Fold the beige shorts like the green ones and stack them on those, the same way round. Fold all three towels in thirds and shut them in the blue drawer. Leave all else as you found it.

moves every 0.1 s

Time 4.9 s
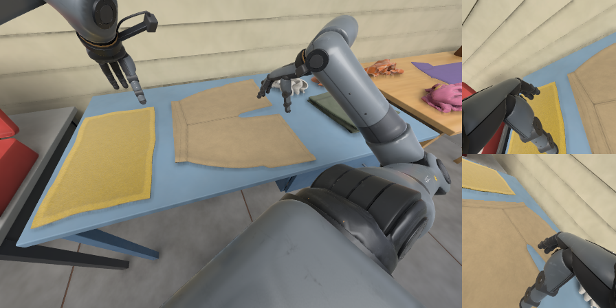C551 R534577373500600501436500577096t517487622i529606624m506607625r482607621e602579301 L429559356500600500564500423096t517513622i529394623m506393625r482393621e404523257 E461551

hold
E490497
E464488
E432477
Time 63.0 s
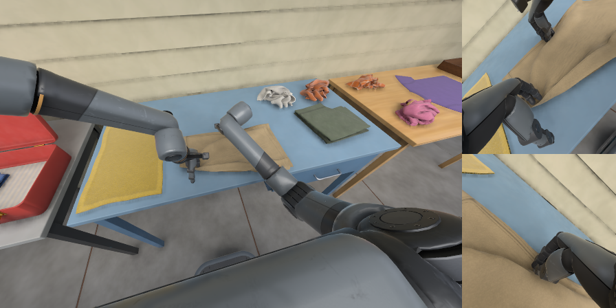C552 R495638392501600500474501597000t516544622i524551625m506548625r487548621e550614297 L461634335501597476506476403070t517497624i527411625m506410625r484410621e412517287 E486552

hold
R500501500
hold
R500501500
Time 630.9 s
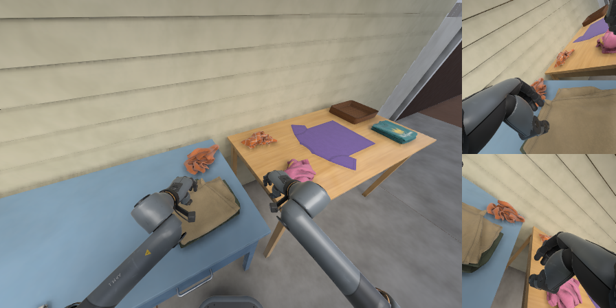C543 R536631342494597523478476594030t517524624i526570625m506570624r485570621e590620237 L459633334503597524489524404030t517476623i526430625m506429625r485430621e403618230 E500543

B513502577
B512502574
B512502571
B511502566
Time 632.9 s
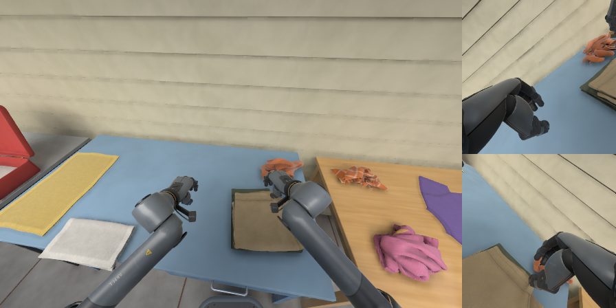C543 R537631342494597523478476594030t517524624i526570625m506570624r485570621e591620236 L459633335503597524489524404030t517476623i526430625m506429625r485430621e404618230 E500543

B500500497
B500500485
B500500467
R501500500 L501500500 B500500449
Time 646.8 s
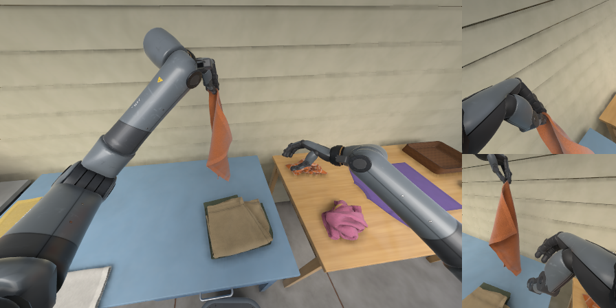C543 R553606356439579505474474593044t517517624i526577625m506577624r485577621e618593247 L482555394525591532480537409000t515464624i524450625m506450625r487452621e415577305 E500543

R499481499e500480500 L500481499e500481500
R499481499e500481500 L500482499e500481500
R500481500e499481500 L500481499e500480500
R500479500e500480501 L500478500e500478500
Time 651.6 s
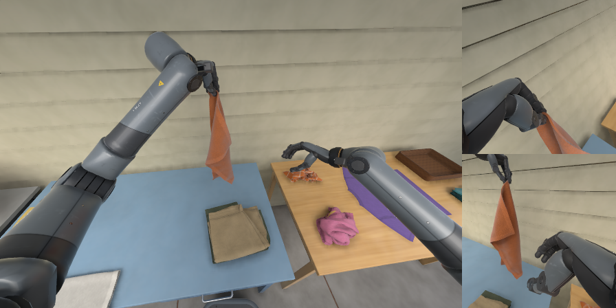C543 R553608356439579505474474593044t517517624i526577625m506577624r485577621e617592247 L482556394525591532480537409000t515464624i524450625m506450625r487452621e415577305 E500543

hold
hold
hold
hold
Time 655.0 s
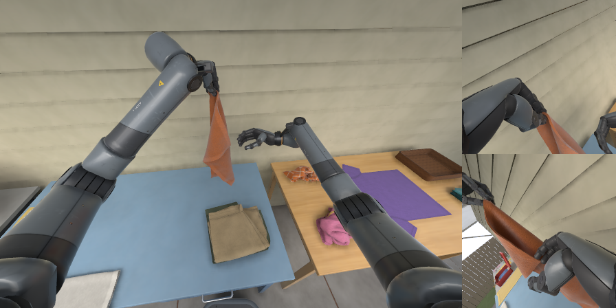C543 R509606384417521449447499585038t517519623i526574625m506574624r485575621e576595299 L482556394525591532480537409000t515464624i524450625m506450625r487452621e415577305 E500543

R483501509497498503500
R492501504498499501500
hold
R501499500 L501499499
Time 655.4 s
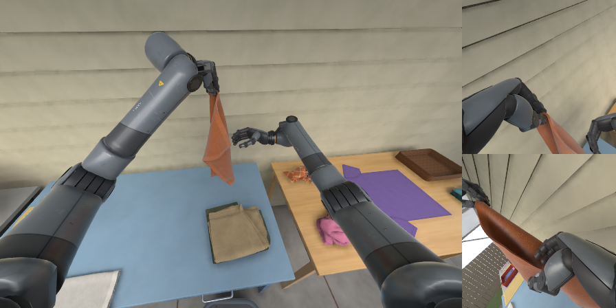C543 R505607386417517446445500584038t517519623i526574625m506574624r485575621e570591304 L482556394525591532480537409000t515464624i524450625m506450625r487452621e415577305 E500543

hold
hold
hold
hold
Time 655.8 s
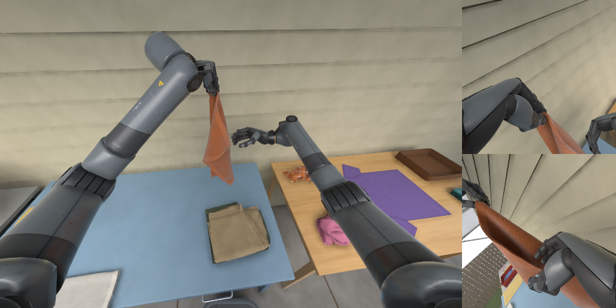C543 R505607386417517446446500584038t517519623i526574625m506574624r485575621e569591304 L482556394525591532480537409000t515464624i524450625m506450625r487452621e415577305 E500543

hold
hold
hold
hold
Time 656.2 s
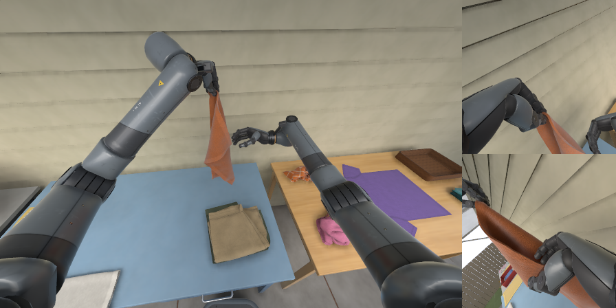C543 R505607386417517446446500584038t517519623i526574625m506574624r485575621e569591304 L482556394525591532480537409000t515464624i524450625m506450625r487452621e415577305 E500543

hold
hold
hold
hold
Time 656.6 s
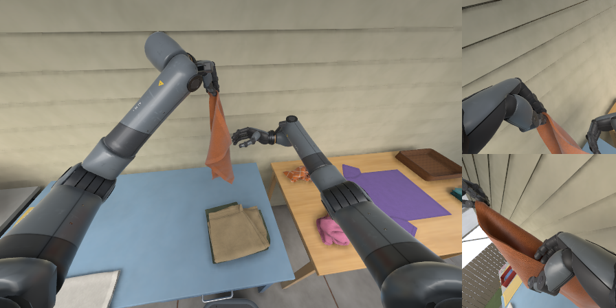C543 R505607386417517446446500584038t517519623i526574625m506574624r485575621e570591304 L482556394525591532480537409000t515464624i524450625m506450625r487452621e415577305 E500543

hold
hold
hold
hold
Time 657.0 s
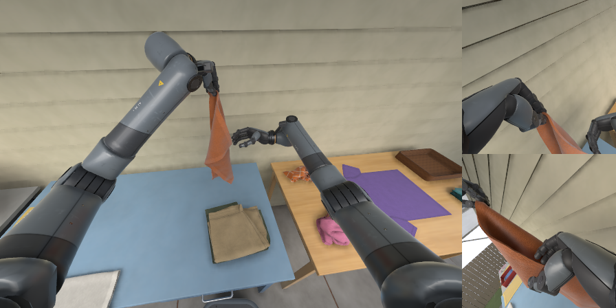C543 R505607386417517446446500584038t517519623i526574625m506574624r485575621e569591304 L482556394525591532480537409000t515464624i524450625m506450625r487452621e415577305 E500543

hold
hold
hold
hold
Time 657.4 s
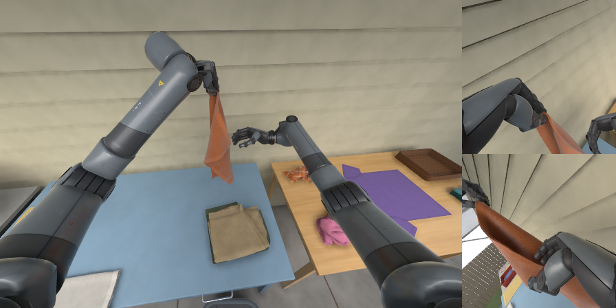C543 R505607386417517446446500584038t517519623i526574625m506574624r485575621e570591304 L482556394525591532480537409000t515464624i524450625m506450625r487452621e415577305 E500543

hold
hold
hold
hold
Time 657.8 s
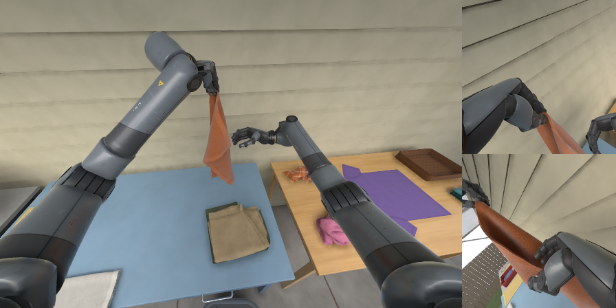C543 R505607386417517446446500584038t517519623i526574625m506574624r485575621e570591304 L482556394525591532480537409000t515464624i524450625m506450625r487452621e415577305 E500543

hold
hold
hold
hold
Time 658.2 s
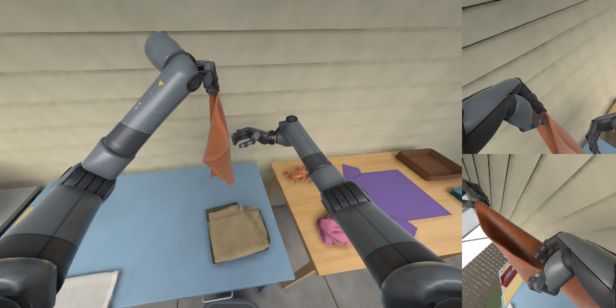C543 R505607386417517446446500584038t517519623i526574625m506574624r485575621e570591304 L482556394525591532480537409000t515464624i524450625m506450625r487452621e415577305 E500543

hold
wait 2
R499500501500501500500
R498500503501502500500
R495500504501503499500
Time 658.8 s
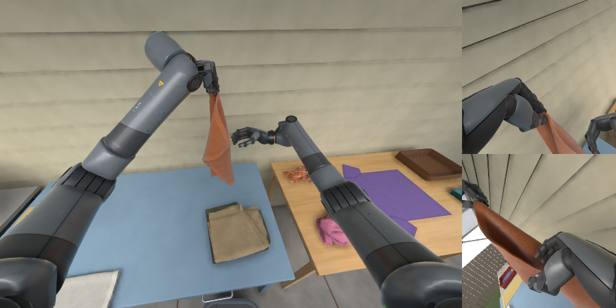C543 R504607387416517448447500585038t517519623i526574625m506574624r485575621e569591304 L482556394525591532480537409000t515464624i524450625m506450625r487452621e415577305 E500543

R492501503501504498500
R490502499501503498500
R491502494
R492502491500499499500
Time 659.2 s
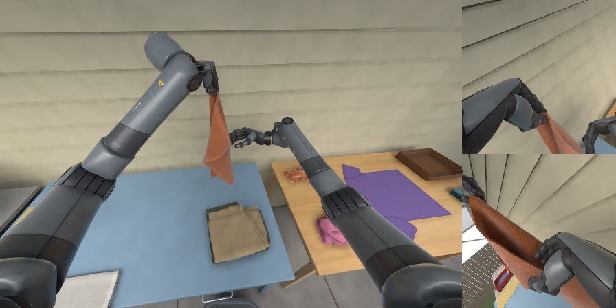C543 R500608386415520451450500587038t517519623i526574625m506574624r485575621e570594302 L482556394525591532480537409000t515464624i524450625m506450625r487452621e415577305 E500543

R494502490500497499500
R495502490500496500500e503500498
R496502490500496500500
R497501491501497500500
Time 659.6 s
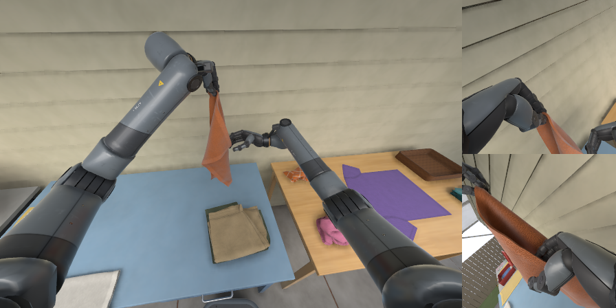C543 R498609382418521447445501584038t517519623i526574625m506574624r485575621e571595301 L482556394525591532480537409000t515464624i524450625m506450625r487452621e415577305 E500543

R499501493500498500500
R500500496
hold
hold
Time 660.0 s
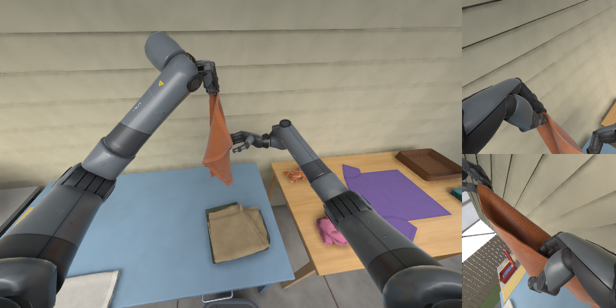C543 R498609381419520446444501583038t517519623i526574625m506574624r485575621e572596300 L482556394525591532480537409000t515464624i524450625m506450625r487452621e415577305 E500543

hold
R500500500
hold
hold
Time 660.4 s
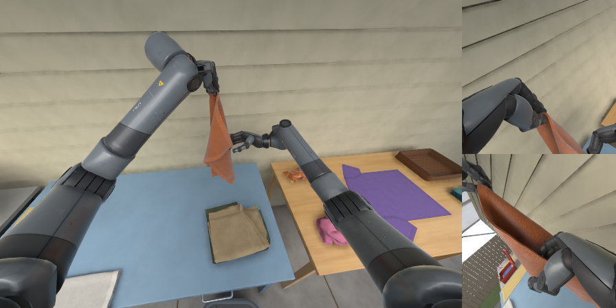C543 R498609381419520446444501583038t517519623i526574625m506574624r485575621e572596300 L482556394525591532480537409000t515464624i524450625m506450625r487452621e415577305 E500543

hold
hold
hold
hold
